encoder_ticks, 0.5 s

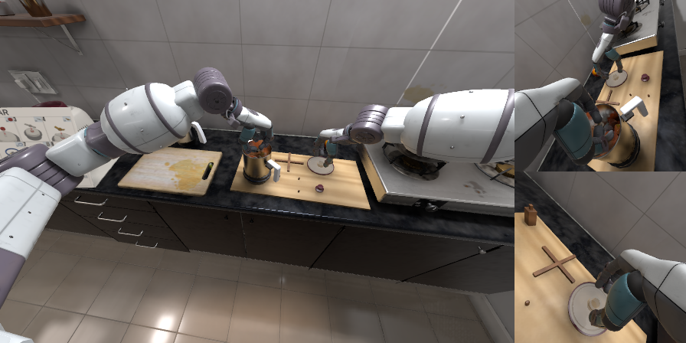R joints 129 47 -120 104 62 -40 53, 785 -165 63, -1 0 -100, 94 35 -1, 46, tips 21 25 153, 34 91 154, 9 91 155. L joints 90 49 -59 117 69 -71 14, 680 95 155, 0 0 -100, -68 73 0, 0, tips 24 -42 133, 27 -69 136, 9 -54 84. Torso joints 443. Base. Head 10 47. Camera 212 14 548, 67 12 -73, 17 -99 0
3513,2579,687,3230,2759,1589,2652,46,21,25,153,34,91,154,9,91,155,3068,2601,1381,3374,2836,1245,2210,0,24,-42,133,27,-69,136,9,-54,84,443,0,0,2048,2161,2581

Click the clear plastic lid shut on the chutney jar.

3491,2577,690,3225,2733,1596,2665,46,21,25,153,34,91,154,9,91,155,3084,2647,1416,3391,2873,1221,2218,13,24,-32,134,26,-81,135,9,-54,91,443,0,0,2048,2160,2581
